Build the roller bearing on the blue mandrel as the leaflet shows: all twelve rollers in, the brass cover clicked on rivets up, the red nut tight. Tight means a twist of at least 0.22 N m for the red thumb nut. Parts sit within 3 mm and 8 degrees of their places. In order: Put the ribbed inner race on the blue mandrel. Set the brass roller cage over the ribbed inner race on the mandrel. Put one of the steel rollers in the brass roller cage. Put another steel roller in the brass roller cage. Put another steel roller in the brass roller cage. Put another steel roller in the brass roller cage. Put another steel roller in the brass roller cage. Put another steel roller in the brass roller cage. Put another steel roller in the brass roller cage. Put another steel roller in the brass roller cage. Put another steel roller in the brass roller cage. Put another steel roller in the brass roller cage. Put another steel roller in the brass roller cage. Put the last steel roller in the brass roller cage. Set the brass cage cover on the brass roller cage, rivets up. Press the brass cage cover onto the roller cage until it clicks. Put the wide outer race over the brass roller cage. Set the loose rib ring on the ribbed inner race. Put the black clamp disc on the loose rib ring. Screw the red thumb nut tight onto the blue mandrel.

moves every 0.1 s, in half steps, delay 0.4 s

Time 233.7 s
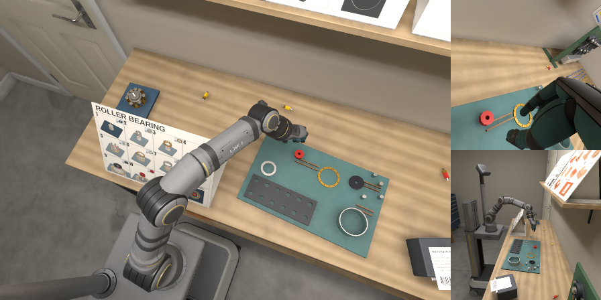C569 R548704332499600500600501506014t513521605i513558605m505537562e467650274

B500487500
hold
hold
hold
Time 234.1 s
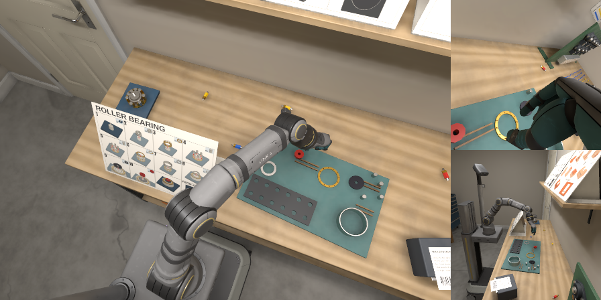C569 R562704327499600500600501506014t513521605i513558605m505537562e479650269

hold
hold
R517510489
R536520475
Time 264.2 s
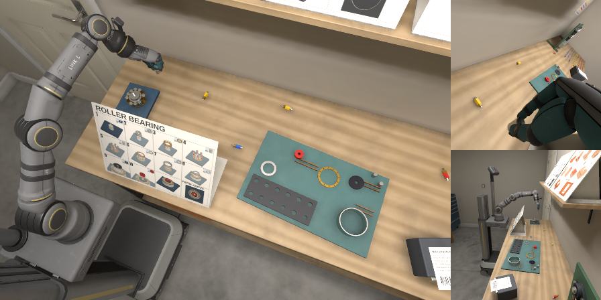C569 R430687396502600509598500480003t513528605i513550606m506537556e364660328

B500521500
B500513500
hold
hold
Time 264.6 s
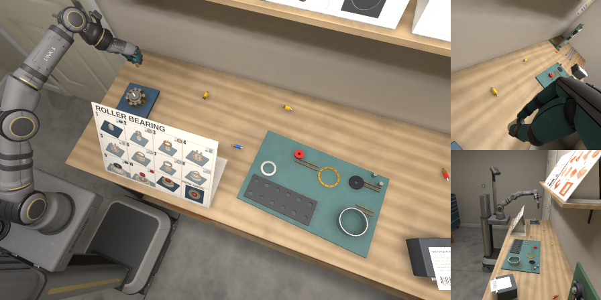C569 R415687402502600509598500480003t513528605i513550606m506537556e350660334

hold
hold
R498522501
R497550503
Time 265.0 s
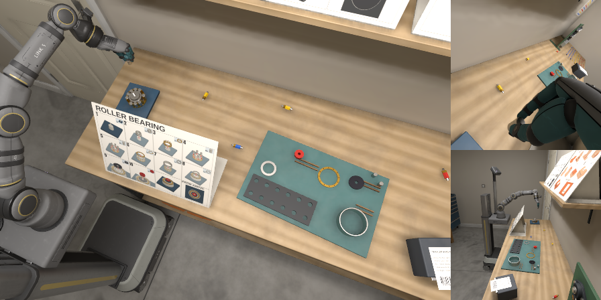C569 R410687404502600509598500480003t513528605i513550606m506537556e347660335

R494588505
R490618506
R488636508
R487640506
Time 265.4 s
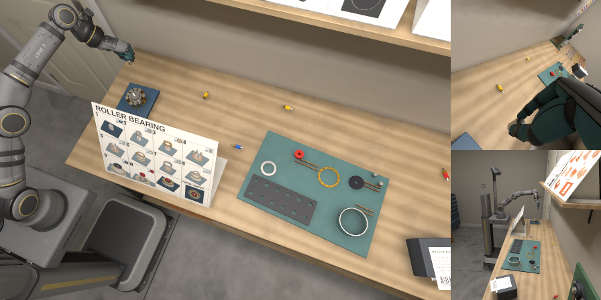C569 R411689404502600509598500480003t513528605i513550606m506537556e347660335

R488622505
R493596504t500508498i501492497
R496562501i501491497
Ri501492498
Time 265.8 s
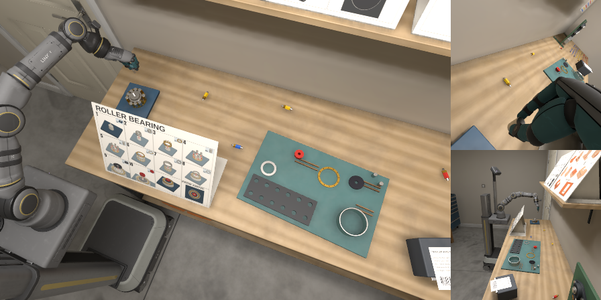C569 R409705405502600509598500480003t513528605i513550606m506537556e343659335

Rt500507498i501493498
hold
hold
Rm500500501
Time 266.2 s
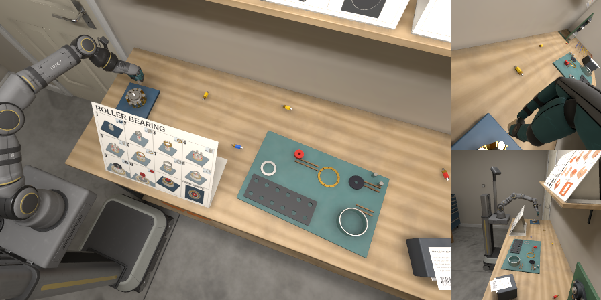C569 R408720406502600509598500480003t513528605i513550606m506537556e342661337

R500502500
R497516500
R492534499
R487548498
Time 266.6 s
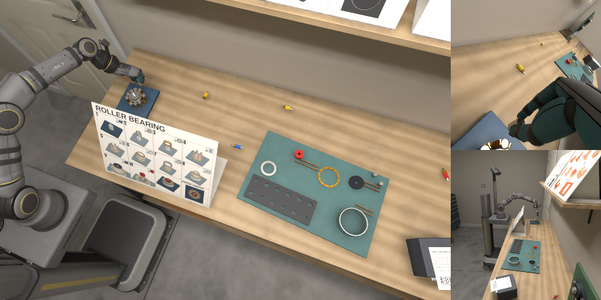C569 R408721406502600509598500480003t513528605i513550606m506537557e342661337

R486552496
R489540496
hold
hold
hold
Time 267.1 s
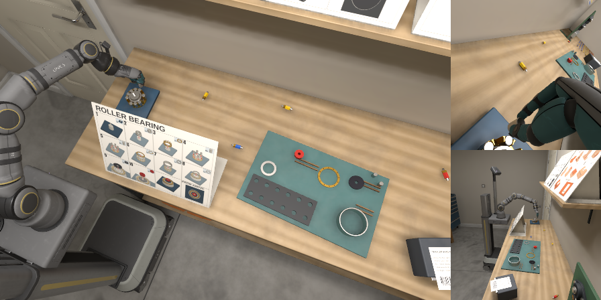C569 R407726405502600509598500480003t513528605i513550606m506537557e341662338

hold
R500506500497500497500
R501512502496500493500
R500520503
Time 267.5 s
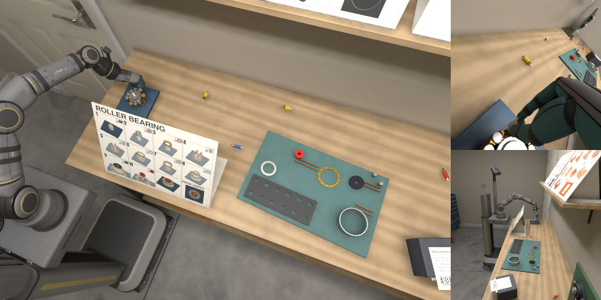C569 R405730405502600509598500480003t513528605i513550606m506537557e340662338

R501522502498500494500
R500524500499500496500
R500522500
R500516500
hold
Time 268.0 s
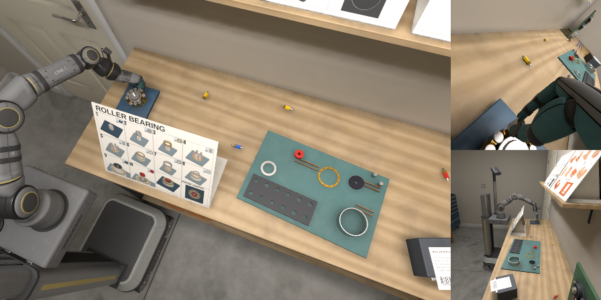C569 R406732405505600507598497480003t513528605i513550606m506537557e339663339

hold
hold
hold
Rt501503499i501497499
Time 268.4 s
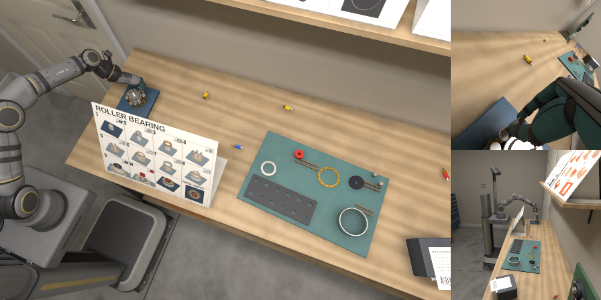C569 R405735405506600507598495480003t513528605i513550606m506537557e339665340

R502498499t499500500i500499500
R502496499t500499500i500501500
R502492499t500499500i500502500
R502474499t500498500i499502500
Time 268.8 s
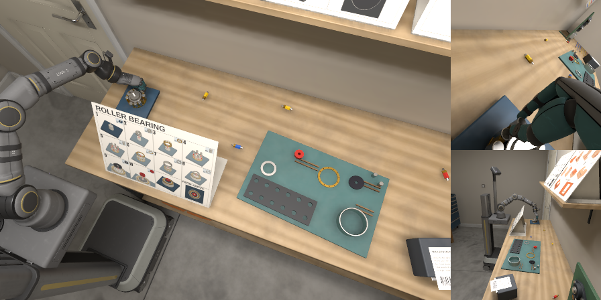C569 R405735406506600507598495480003t513528605i513550606m506537557e339665340

R502450499t500497500i499503500
R508416493t500494500i499507500m500500502
R518388484498498501500i500506499
R544376465497498503500i500504499
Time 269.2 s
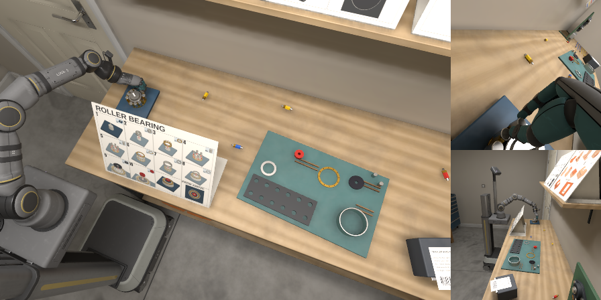C569 R405735405506600507598495480005t512526605i513551606m506537557e339664340

R569378443495498504500i500501500m499500502
R595394420495498504500t500500499
R610410407495498504500m500500502
R613426405
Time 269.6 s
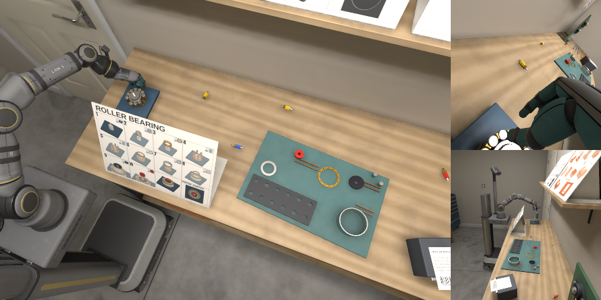C569 R407723404506600507598495481014t512521605i513557605m506537559e340660336

R606436411497498503500m500500502
R586448425
R566460442
R542474463
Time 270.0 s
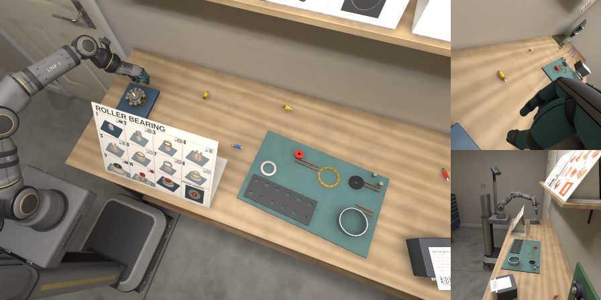C569 R420707393504600505598497482014t512521604i513558606m505537561e346654329

hold
hold
hold
hold
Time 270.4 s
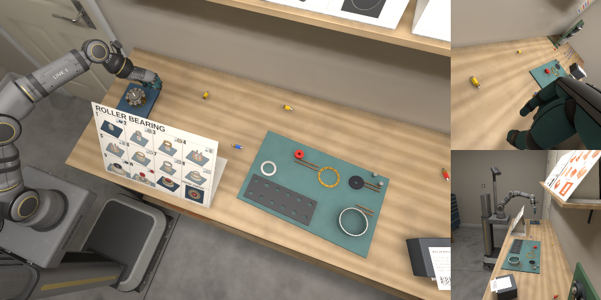C569 R432699382503600504598498483014t512521604i513558606m505537562e350652325

hold
B500499500
B500494500
B500487500
B500479501
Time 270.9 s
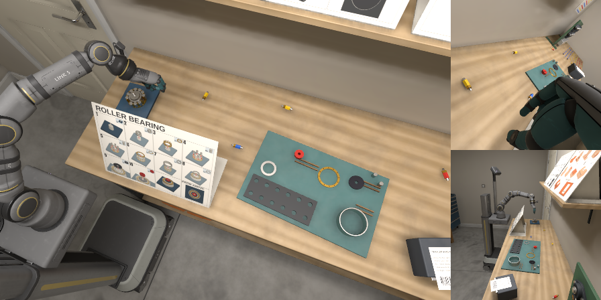C569 R434698380503600504598498483014t512521604i513558606m505537562e351652325

B500472501
B500465501
B499459501
B499452501
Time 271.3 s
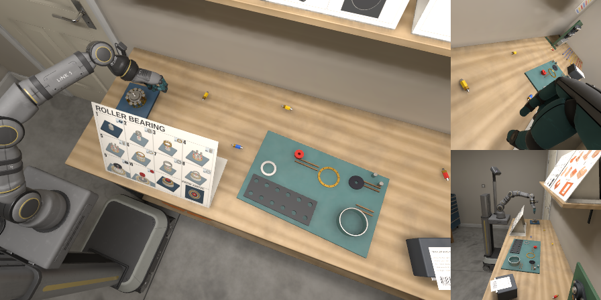C569 R438698379503600504598498483014t512521604i513558606m505537562e355652323

B500446501
B500441501
B500436502
B499432502
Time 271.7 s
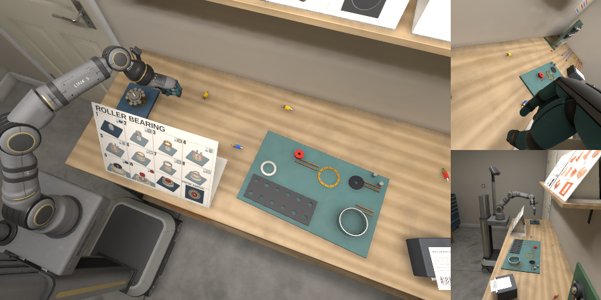C569 R452698373503600504599498483014t512521604i513558606m505537562e369652318

B499428502
B499426501
B500423501
B500422502
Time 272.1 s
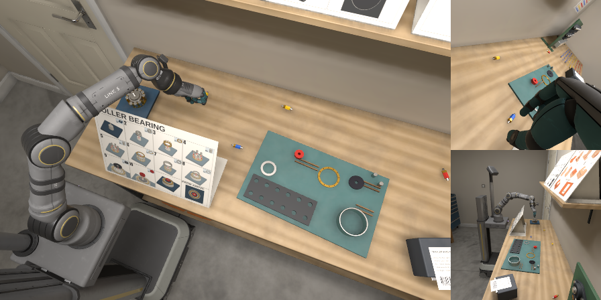C569 R475698365503600504599498483014t512521604i513558606m505537562e392652309

B500420502
B499420502
B499421502
B499422502
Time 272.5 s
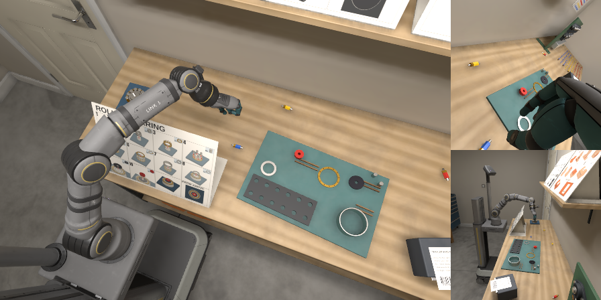C569 R503698354503600504599498484014t512521604i513558606m505537562e420652298

B500424502
B500427502
B500430501
B499434501
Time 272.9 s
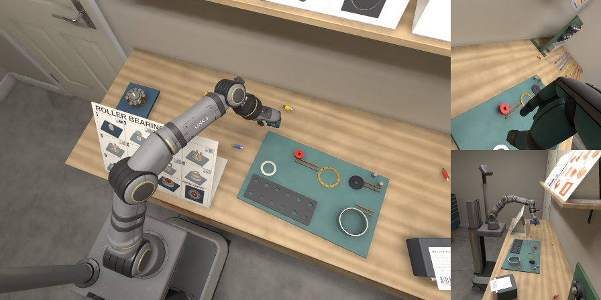C569 R532698343503600504599498484014t512521604i513558606m505537562e449652286

B499438501
B500444502
B500449501
B500455501
